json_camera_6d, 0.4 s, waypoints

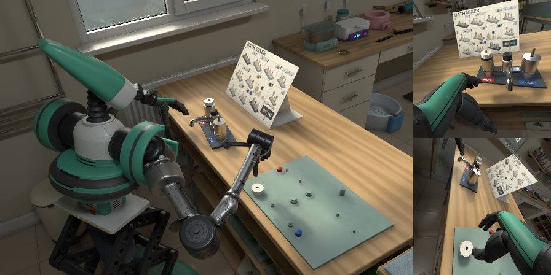R 170 103 1223, 9 81 58, 8 -59 80, 50, tips 15 14 125, 24 79 125, 6 79 125, -10 40 66, -21 39 59. L -134 -86 1614, 44 86 26, -69 51 -51, 96, tips 15 12 123, 21 -106 124, 4 -106 125, -13 -107 122, -28 -104 102. Base. Camera 927, -10 -81 -58
{"right": {"position": [0.170, 0.103, 1.223], "rotation": [-0.992, 0.028, 0.123, 0.082, -0.592, 0.802], "gripper": 0.050, "thumb": [0.015, 0.014, 0.125], "index": [0.024, 0.079, 0.125], "middle": [0.006, 0.079, 0.125], "ring": [-0.010, 0.040, 0.066], "little": [-0.021, 0.039, 0.059]}, "left": {"position": [-0.134, -0.086, 1.614], "rotation": [0.572, -0.047, -0.819, -0.689, 0.514, -0.511], "gripper": 0.096, "thumb": [0.015, 0.012, 0.123], "index": [0.021, -0.106, 0.124], "middle": [0.004, -0.106, 0.125], "ring": [-0.013, -0.107, 0.122], "little": [-0.028, -0.104, 0.102]}, "base": [0.000, 0.000, 0.000]}

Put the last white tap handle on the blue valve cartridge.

{"right": {"position": [0.181, 0.163, 1.248], "rotation": [-0.989, 0.011, 0.147, 0.112, -0.591, 0.799], "gripper": 0.051, "thumb": [0.015, 0.015, 0.125], "index": [0.024, 0.079, 0.125], "middle": [0.006, 0.080, 0.125], "ring": [-0.010, 0.040, 0.066], "little": [-0.021, 0.039, 0.059]}, "left": {"position": [-0.134, -0.087, 1.614], "rotation": [0.573, -0.047, -0.818, -0.689, 0.514, -0.511], "gripper": 0.096, "thumb": [0.015, 0.012, 0.123], "index": [0.021, -0.106, 0.124], "middle": [0.004, -0.106, 0.125], "ring": [-0.013, -0.107, 0.122], "little": [-0.028, -0.104, 0.102]}, "base": [0.000, 0.000, 0.000]}
